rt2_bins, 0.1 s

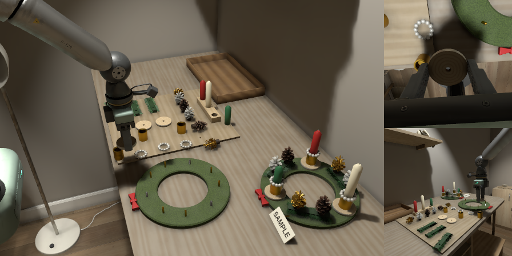R 455 18 998, 0 0 -100, 0 -100 0, 55. Camera 387 -767 1572, 26 78 -57, 94 -33 -1

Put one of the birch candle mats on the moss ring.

0 131 109 125 128 128 128 142
